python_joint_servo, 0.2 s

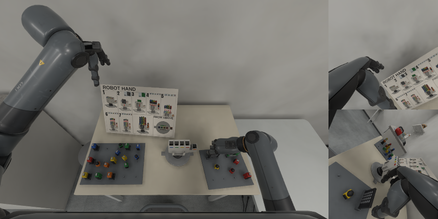R joints -17 18 2 113 58 -80 -94, 396 -258 112, 28 3 -96, 5 100 4, 45, tips 17 4 124, 27 88 125, 6 44 75, -13 40 67. L joints 30 52 -15 126 43 -97 44, 559 234 462, 0 0 -100, -100 0 0, 96, tips 17 13 122, 29 -106 123, 6 -107 125, -18 -107 121. Torso joints 854. Base. Head 0 53. Camera 125 0 801, 61 0 -79, 0 -100 0
right.servo_j([-0.298, 0.310, 0.042, 1.974, 1.009, -1.404, -1.634])
right.gripper.move(0.045)
right.move_thumb(0.017, 0.004, 0.124)
right.move_index(0.027, 0.088, 0.125)
right.move_middle(0.006, 0.044, 0.075)
right.move_ring(-0.013, 0.040, 0.067)
left.servo_j([0.523, 0.900, -0.264, 2.200, 0.750, -1.696, 0.774])
left.gripper.move(0.096)
left.move_thumb(0.017, 0.013, 0.122)
left.move_index(0.029, -0.106, 0.123)
left.move_middle(0.006, -0.107, 0.125)
left.move_ring(-0.018, -0.107, 0.121)
torso.move(0.854)
base.move(0.000, 0.000, 0.000)
head.move(0.001, 0.918)

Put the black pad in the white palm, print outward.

right.servo_j([-0.283, 0.296, 0.044, 1.913, 1.004, -1.386, -1.678])
right.move_thumb(0.017, 0.005, 0.124)
right.move_middle(0.006, 0.043, 0.075)
left.servo_j([0.524, 0.899, -0.265, 2.198, 0.749, -1.695, 0.773])
